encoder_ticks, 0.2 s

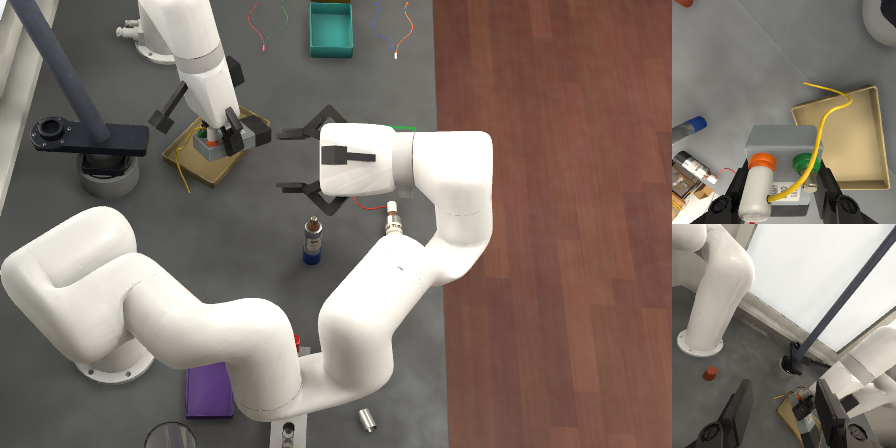R joints 133 -75 -91 105 -3 115 -138, 313 -158 1062, -97 10 -22, -5 81 58, 62. L joints 42 -23 32 163 6 26 -74, 195 14 912, 21 -15 -97, -60 76 -25, 53. Camera 339 -1096 2207, 3 59 -81, 100 3 6
3560,1191,1012,3241,2017,3361,477,62,2528,1782,2408,3901,2121,2339,1208,53

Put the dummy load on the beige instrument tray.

3559,1191,1012,3242,2017,3360,477,62,2500,1782,2448,3893,2112,2429,1305,44
